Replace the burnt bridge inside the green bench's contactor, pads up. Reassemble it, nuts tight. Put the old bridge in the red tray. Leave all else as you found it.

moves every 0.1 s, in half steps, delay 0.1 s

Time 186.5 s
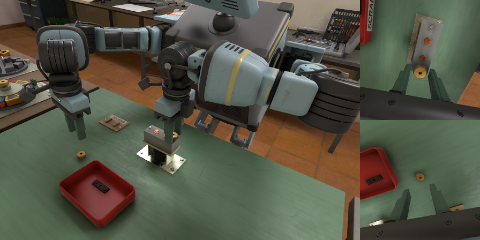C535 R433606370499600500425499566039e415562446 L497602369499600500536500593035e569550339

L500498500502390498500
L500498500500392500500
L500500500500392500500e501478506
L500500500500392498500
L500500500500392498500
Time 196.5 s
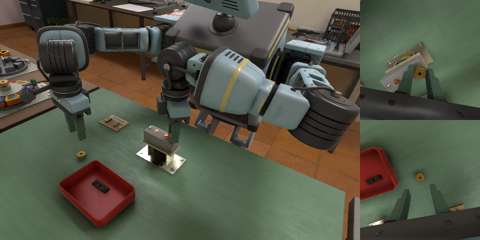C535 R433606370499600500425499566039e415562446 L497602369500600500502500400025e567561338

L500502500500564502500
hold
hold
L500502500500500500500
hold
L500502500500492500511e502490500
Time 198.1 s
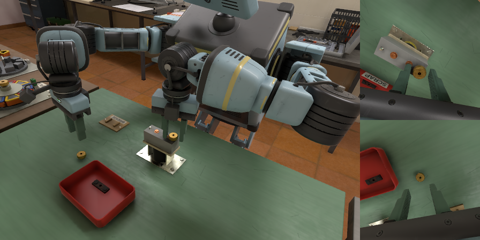C535 R433606370499600500425499566039e415562446 L498602369499600500600501495036e568556338

L500500500502390498500
L500500500500392500500
L500500500500392500500e504484503
L500500500500392500500
L500498500502392498500
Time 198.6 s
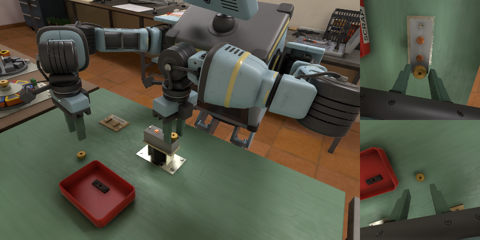C535 R433606370499600500425499566039e415562446 L498602369499600500555501583036e569552339

L500498500502390498500e499484504
L498500500500390500500
L500500500500392500500e505476505
L500502500502390500500
L500500500502390498500
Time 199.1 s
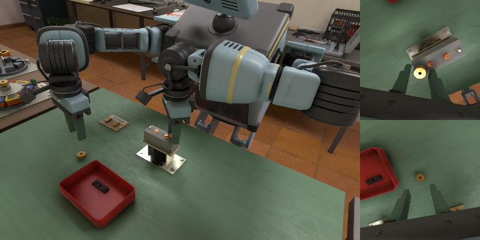C535 R433606370499600500425499566039e415562446 L497602369499600500456499590036e570547340

L500500500500392498500
L500500500500392498500e503476506
L500500500500392500500
L500500500500390500500
L500500500502390500500e503476508
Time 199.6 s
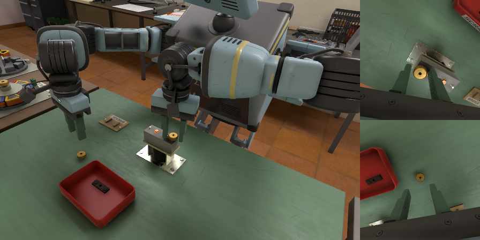C535 R433606370499600500425499566039e415562446 L497602369499600500400499509036e570542341

L500500500502392500500
L500498500500390500500
L500500500500404498464
L500500500500478500500e499492504
L500500500500556500500
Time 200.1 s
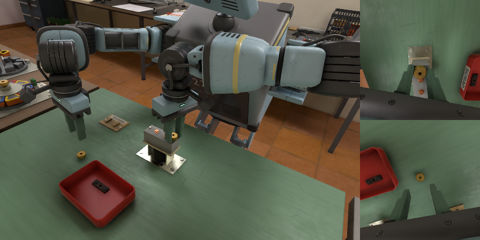C535 R433606370499600500425499566039e415562446 L497602369499600500421500438025e570537343

L500500500500590500500
L500500500500596502500e499520492
L500500500500596502500
L500500500500594502500
L500500500500596502500e501516494
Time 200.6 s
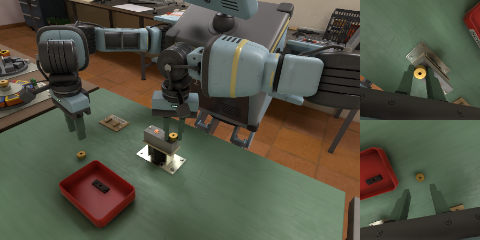C535 R433606370499600500425500566039e415562446 L497602369500600501402500520025e570543341

L500500500500594502500
L502500500500570500500
L502500500500546500500
L500500500500484500500
hold
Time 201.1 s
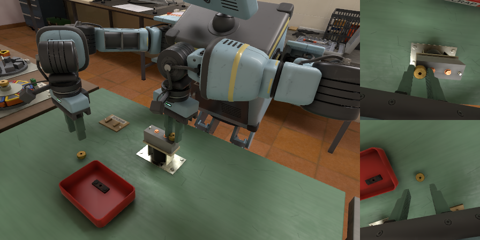C535 R433606370499600500425499566039e415562446 L497602369500600501420499560024e570546340

hold
hold
hold
R500518500 L500500500500496502515
R498536502 L500498500
R496552501 L500490500
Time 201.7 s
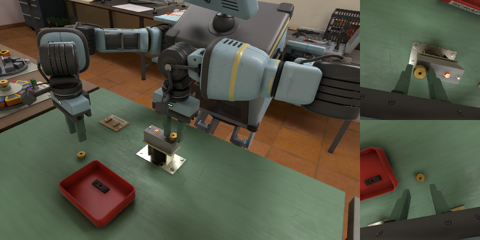C535 R433610370499600500425499566039e414564446 L497602369499600500417499556039e570545340

R496558501 L498478500
R500550500 L498470500
R500536500 L500468500e503478506
R500522500 L502474500
R500510500 L500482500
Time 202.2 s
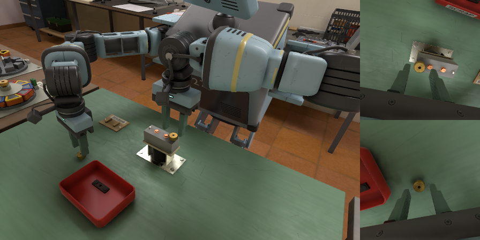C535 R433621371499600500425500566039e414570447 L497595369499600500417499555039e570541341

R500504500 L500492500
L500494500
hold
hold
hold
R500506498
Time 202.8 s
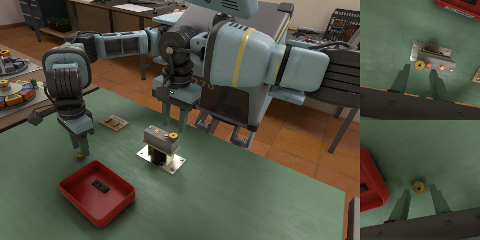C535 R433622371499600500425500566039e414570447 L497593369499600501417499555039e570541342

R500512498498500500500
R500516498
R500516498
R500514500
R500510500
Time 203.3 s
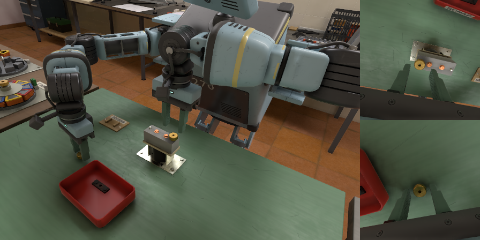C535 R433625370499600499425500566039e414572447 L497594369499600501417499555039e570541342

hold
hold
R500500500500500500480
hold
hold
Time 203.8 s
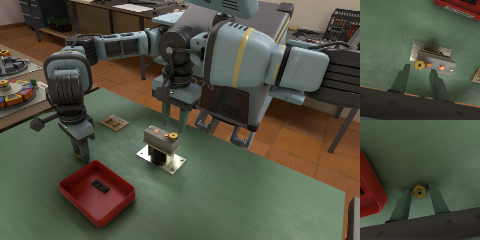C535 R433626370499600499425500566025e414572447 L497594369499600501417499555039e570541342

hold
hold
R500500500500500500492
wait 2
R500484500500500500504 L513498496500502500500
R502466500 L530498490500506500500
R508446501500498500500e500468500 L551496483500516500500
R516438502500492500500 L566494479500526500500
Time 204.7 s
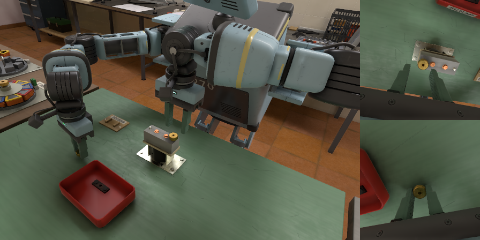C535 R433621370499600499425501566024e414569447 L502593367499600500419499558039e577541340

R523444505502482500500 L574492476500532500500
R533460507502470500500 L578492475500532500500e582508489
R538472505500466500500 L581492473500532500500e586508494
R539476508500464500500 L581492473500534500500e583514497
R539476508500464500500 L580492475500534498500e583516501
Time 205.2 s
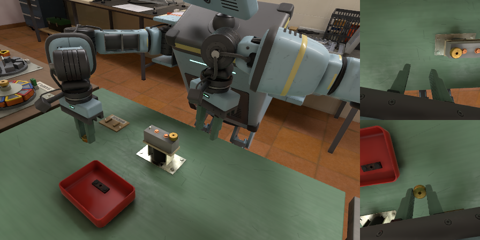C535 R441609372499600499412500547024e415563446 L523591360498600501440498580039e599545337

R541478508500464500500 L578494477500532498500
R541476508500464500500 L568494479498528500500
R539474508502466502500 L553496481498522500500
R539476508502464500500 L538496487500512500500
R539478508500464500500 L525496491500506500500
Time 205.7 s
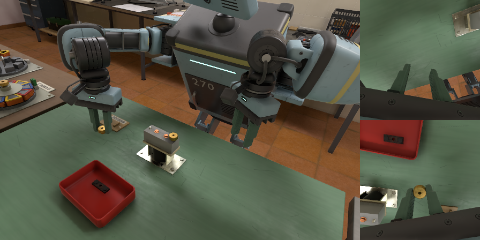C535 R452602374499600499401499515024e417561443 L541589354498600500462499592039e617549339

R541478508500464500500e510486487 L513498494
R541476508500464500500e510480489 L506500497
R541478508500466500500
R541484508502466500500
R543488508502464500500
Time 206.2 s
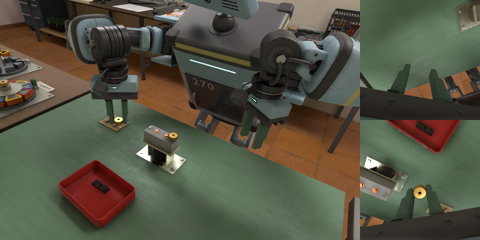C535 R463596376499600499402499480024e420557439 L544589353498600500464499593039e619550340

R545494508500464500500
R547498509500464500500
R547500509500466500500
R547506509500470500500
R543512508500476500500
